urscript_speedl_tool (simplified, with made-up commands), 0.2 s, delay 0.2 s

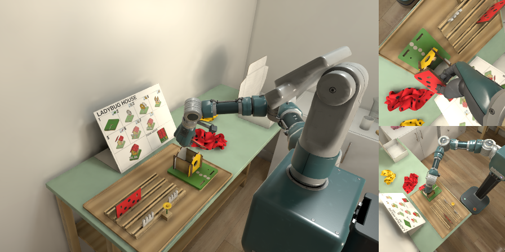R 57 731 1028, 24 62 75, -50 74 -45, 1, tips 15 40 124, 25 55 126, 6 56 125, -10 42 56, -22 42 51. Base. Camera 903, 4 54 84, 100 -7 0

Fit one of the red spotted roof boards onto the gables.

speedl(in_tool([0.019, 0.044, 0.042, 0.04, -0.07, -0.19]), a=5)
rq_move(255)
set_thumb([0.000, 0.000, 0.000])
set_index([-0.002, -0.005, -0.001])
set_middle([0.000, 0.000, 0.000])
set_ring([0.002, 0.008, -0.003])
set_little([0.000, 0.000, 0.000])
set_base([0.000, 0.000, 0.00])
